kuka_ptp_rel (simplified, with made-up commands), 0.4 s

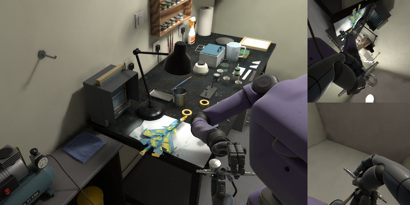R joints 69 20 -53 111 -4 -9 66, 540 71 353, 43 89 -17, 10 14 98, 4, tips 18 32 105, 26 51 106, 7 51 106. L joints 84 23 -62 62 -4 84 -81, 581 57 344, -23 -46 86, 45 73 52, 13, tips 17 -26 105, 26 -54 107, 7 -54 107. Torso joints 204. Camera 905 391 891, -32 -75 -58, -91 40 -2

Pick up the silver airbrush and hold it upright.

R: GRIP(0.0)
L: PTP_REL {A1 0.10, A2 0.04, A3 0.06, A4 0.24, A5 0.02, A6 -0.23, A7 0.15}
L: GRIP(14.3)
